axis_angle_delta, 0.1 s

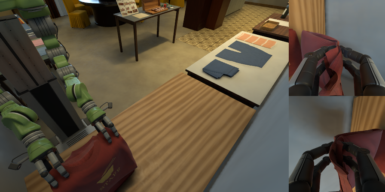R 805 -98 1178, 88 0 -47, -47 0 -88, 2, tips 19 -10 144, 18 9 144, -18 10 144, -18 -8 143. L 797 113 1158, 88 0 -47, 47 0 88, 1, tips 19 9 143, 18 -8 144, -18 -10 145, -18 9 144. Base. Camera 1097 13 1694, -50 49 -71, 71 70 -2

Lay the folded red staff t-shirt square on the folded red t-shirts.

right position: 0.9 0.3 -0.9; gripper: 0.0; thumb: 0.0 2.5 -1.5; index: 0.0 -3.7 -2.6; middle: 0.0 -3.8 -2.6; ring: 0.0 3.6 -2.5
left position: 0.8 0.4 -1.0; gripper: 0.0; thumb: -0.1 -2.4 -1.5; index: 0.0 3.6 -2.6; middle: 0.0 3.9 -2.8; ring: 0.0 -3.8 -2.7
base: 0.0 0.0 0.0
